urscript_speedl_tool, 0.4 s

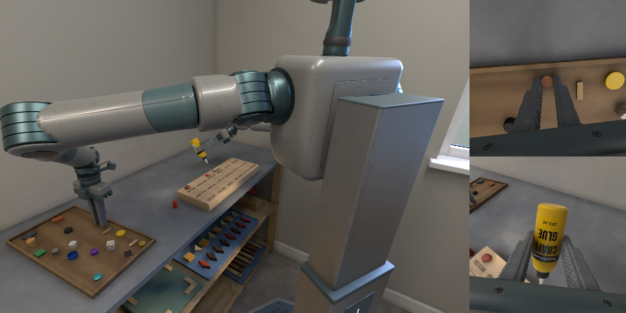R -169 454 1133, -85 50 -18, -5 27 96, 42. L -486 588 720, 0 100 0, 93 0 -37, 18. Base. Camera 614, 1 40 92, 100 -2 0

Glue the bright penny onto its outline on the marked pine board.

speedl(in_tool([0.000, 0.000, 0.000, 0.00, 0.00, 0.00]), a=5) # right
rq_move(179) # right
speedl(in_tool([0.108, 0.056, -0.124, 0.00, 0.00, 0.00]), a=5) # left
rq_move(225) # left
set_base([0.000, 0.000, 0.000])
